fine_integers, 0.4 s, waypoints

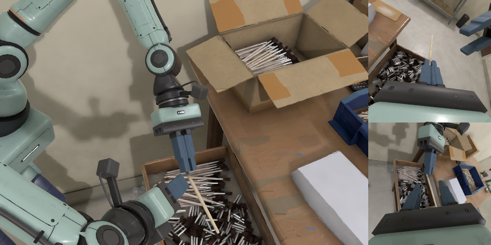R 462 59 955, -4 84 -54, 59 45 67, 45. L 446 158 902, 57 -58 -58, -56 -79 25, 4. Camera 656 -250 1518, -32 60 -73, 88 48 0
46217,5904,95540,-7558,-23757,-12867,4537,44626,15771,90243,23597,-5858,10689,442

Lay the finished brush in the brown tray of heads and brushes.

46356,4394,96439,-7535,-23742,-12836,4537,47260,16992,82138,25134,-1312,11595,0
